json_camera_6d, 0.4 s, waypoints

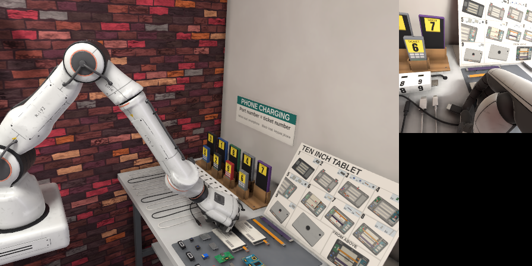R 71 317 1124, -4 73 68, 99 10 -5, 0, tips 24 57 155, 26 76 157, 9 62 98, -14 57 87, -30 57 78. Base. Camera 662, 3 -95 -32
{"arm": {"position": [0.071, 0.317, 1.124], "rotation": [0.107, -0.676, 0.729, 0.993, 0.105, -0.049], "gripper": 0.000, "thumb": [0.024, 0.057, 0.155], "index": [0.026, 0.076, 0.157], "middle": [0.009, 0.062, 0.098], "ring": [-0.014, 0.057, 0.087], "little": [-0.030, 0.057, 0.078]}, "base": [0.000, 0.000, 0.000]}

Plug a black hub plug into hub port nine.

{"arm": {"position": [0.071, 0.296, 1.116], "rotation": [0.104, -0.683, 0.723, 0.993, 0.106, -0.043], "gripper": 0.000, "thumb": [0.026, 0.067, 0.150], "index": [0.028, 0.067, 0.152], "middle": [0.009, 0.062, 0.091], "ring": [-0.014, 0.059, 0.081], "little": [-0.030, 0.059, 0.073]}, "base": [0.000, 0.000, 0.000]}
